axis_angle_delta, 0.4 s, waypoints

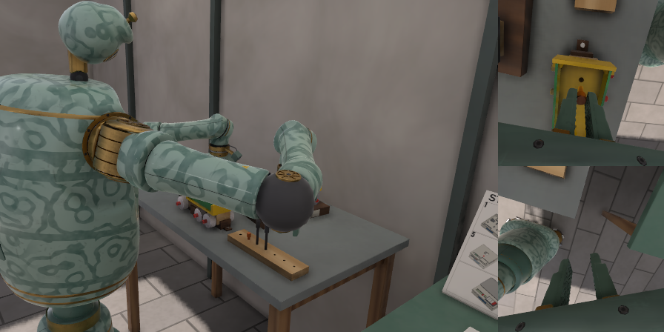R 400 -331 221, 0 0 -100, 50 -86 0, 26. L 542 153 138, 1 0 -100, -99 11 -1, 13. Base. Camera -242 -958 658, 60 73 -31, 78 -62 4

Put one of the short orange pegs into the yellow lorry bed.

right position: 0.0 0.0 0.0
left position: 0.0 -0.1 -2.3; rotation: -0.28 0.67 0.69 0.7; gripper: 0.0
base: 0.0 0.0 0.0
